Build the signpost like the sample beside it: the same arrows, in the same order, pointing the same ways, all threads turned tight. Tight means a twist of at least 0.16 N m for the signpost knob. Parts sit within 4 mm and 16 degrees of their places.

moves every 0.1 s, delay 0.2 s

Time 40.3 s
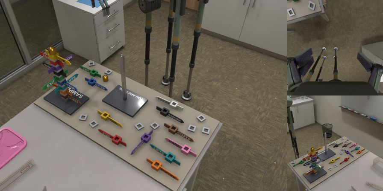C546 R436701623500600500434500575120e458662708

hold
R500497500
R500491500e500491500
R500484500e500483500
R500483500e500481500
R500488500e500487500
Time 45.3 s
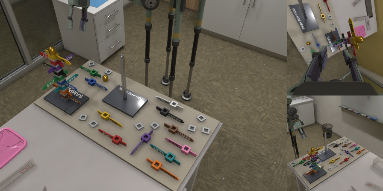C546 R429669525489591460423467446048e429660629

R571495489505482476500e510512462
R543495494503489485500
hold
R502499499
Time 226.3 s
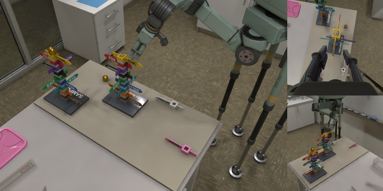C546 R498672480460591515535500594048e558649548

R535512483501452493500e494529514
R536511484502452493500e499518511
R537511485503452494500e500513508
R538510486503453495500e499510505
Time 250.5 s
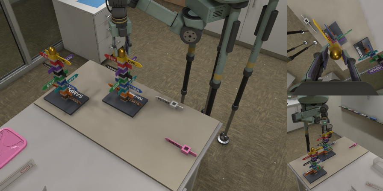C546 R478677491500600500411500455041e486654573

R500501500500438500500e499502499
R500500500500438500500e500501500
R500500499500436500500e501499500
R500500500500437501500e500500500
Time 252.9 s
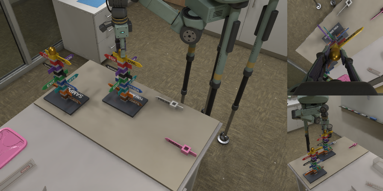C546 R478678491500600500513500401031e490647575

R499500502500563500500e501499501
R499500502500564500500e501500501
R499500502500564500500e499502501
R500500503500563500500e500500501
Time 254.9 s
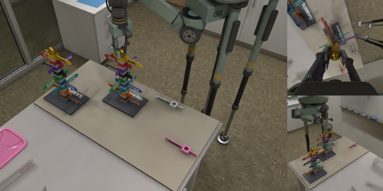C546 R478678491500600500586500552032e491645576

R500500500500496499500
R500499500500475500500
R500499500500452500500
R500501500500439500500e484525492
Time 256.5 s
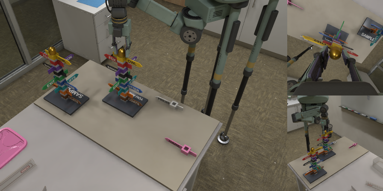C546 R478678491500600500402500519041e486654573

R500500500500437500500e499501500
R500500500500436500500e500500500
R500500500500437500500e500500500
R500500500500436500500e500500500
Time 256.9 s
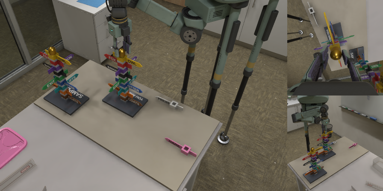C546 R478678491500600500430500429041e486654573

R500500499500438500500e501498501
R500501500500438500500e500501501
R500500500500437500500e500501500
R500499500500437500500e501499501
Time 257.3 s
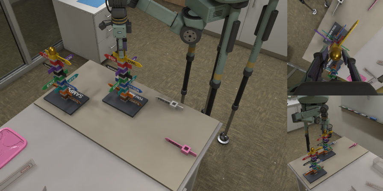C546 R478678491500600500511500401041e486654573

R500500500500441500483e499502500
R500500500500462500500
R500500500500485500500
R500500500
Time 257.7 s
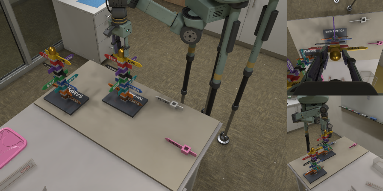C546 R478678491500600500582500442040e486654573

hold
hold
hold
R500500501500500500490
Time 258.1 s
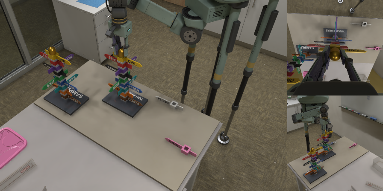C546 R478678491500600500585500447031e485656572

hold
hold
hold
hold
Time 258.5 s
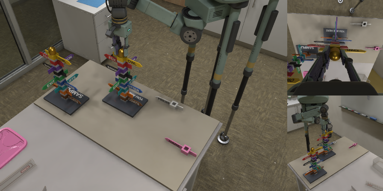C546 R478678491500600500585500447030e485656572

R500500501500525500500e507488505
R500500501500550500500
R499500501500562500500e516474509
R499500501501563500500
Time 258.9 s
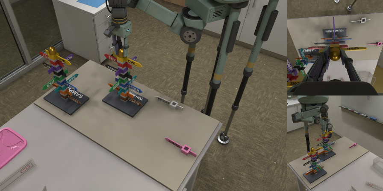C546 R478678491500600500571500430030e486654573

R499500501501563500500e510485504
R499500502501563500500e502497501
R499500502501563500500e497503499
R499500502501563500500e498502499
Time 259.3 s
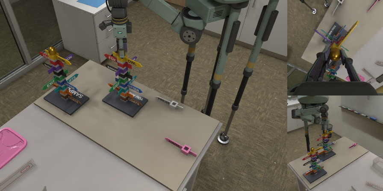C546 R478678491500600499491499400030e491646576

R500500502501565499500e501499500
R500500502501564499500e500500500
R500500503501564499500e500501500
R500500503501564499500e501499500
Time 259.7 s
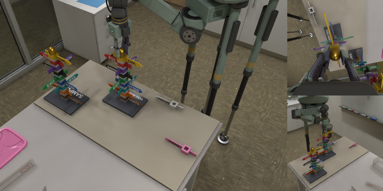C546 R478678490500600499418499443030e491646576

R501500503501565499500e500500500
R501500503501563499500e498502500
R501500503500564498500e500500501
R501500502500563498500e501500501
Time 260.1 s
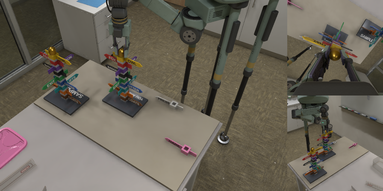C546 R478678491499600499404499529030e491646576

R501500502500564498500e499502500
R502500502500565498500e499501501
R502500502499564499500e500500502
R502500502499564499500e499502502
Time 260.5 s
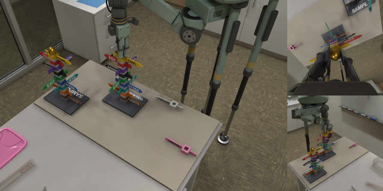C546 R478678491499600500451499587030e491646575

R502500501499564499500e499503501
R501500501499564499500e501500502
R502500501499563500500e500501502
R501500501499561500511
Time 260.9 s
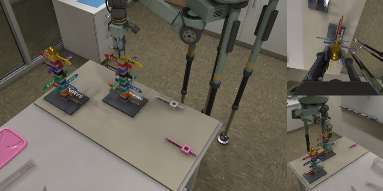C546 R478678491500600501547499588030e491646575

R501500500499539500500
R501500500499516501500
hold
R500500500500497500500
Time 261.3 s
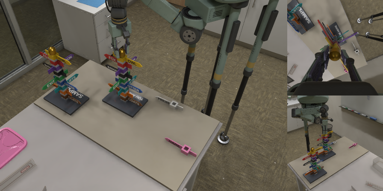C546 R478678491500600500591500541036e492644576

R500500501500476500500
R500500500500454500500
R499500500500441500500
R500500499500439500500e485524490
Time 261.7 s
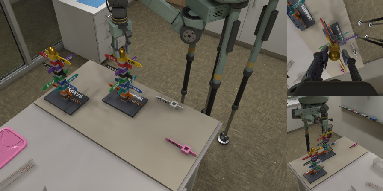C546 R478678491500600500587500549041e491645576

R500500500500439500500e493512495
R500500500500439501500e498503498
R500500500500439501500e500500499
R500500500500439500500e501499500
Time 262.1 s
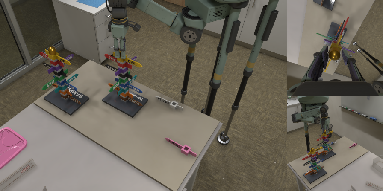C546 R478678491500600500510500599041e486654573

R500500500501438500500e500500499
R500500500500439500500e501498500
R500500500500439500500e500499500
R500500500500438500500e499502500
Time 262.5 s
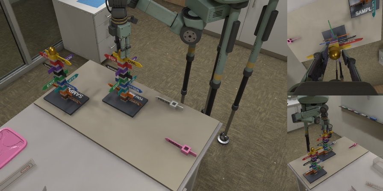C546 R478678491500600500431500573041e486654573

R500500500500439500500e500499499
R500501500500438500500e500500500
R500500500500438501500e500500500
R500500500499439501500e502497502
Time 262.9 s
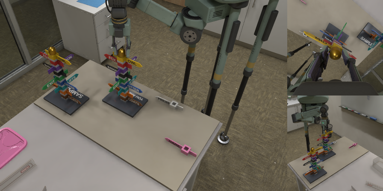C546 R478678491500600500400500494041e486654573

R500500500500439500500e500500500
R500500500500439500500e499501498
R500500499500438500500e501498500
R500500500500438500500e500501500
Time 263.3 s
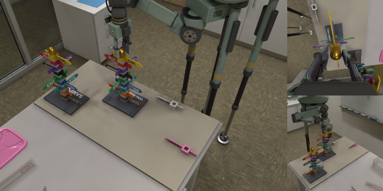C546 R478678491500600500439500421041e486654573

R500499501500438500500e500500500
R500500500500439500500e499502499
R500500500500439500500e499501500
R500500500500443500483e498503499
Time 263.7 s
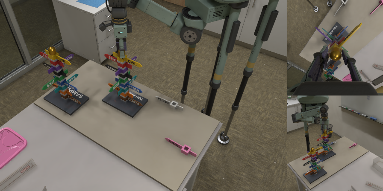C546 R478678491500600500522500402041e486655573

R500500500500462500500e500500500
R500501500500484500500
R500500500
hold
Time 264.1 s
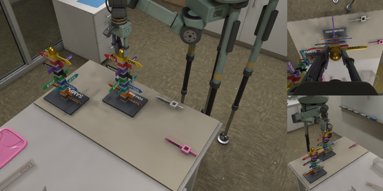C546 R478678491500600500575500434036e485655573

hold
hold
R500500500500500500490
hold
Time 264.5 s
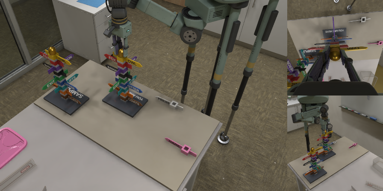C546 R478678491500600500577500436030e485655573

hold
hold
hold
R499500500500523500500
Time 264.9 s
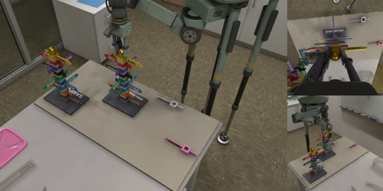C546 R478678491500600500577500436030e485655573

R499500500500546500500e511482508
R499500501500559500500
R499500501500560500500
R499500501500559500500e509487505
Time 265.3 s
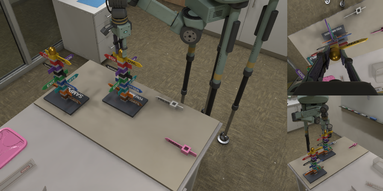C546 R478678491500600500545500411030e487652574

R499500501500560500500e505493503
R499500501500560500500e501498501
R499500502500560500500e500500501
R499500502500559500500e500501501
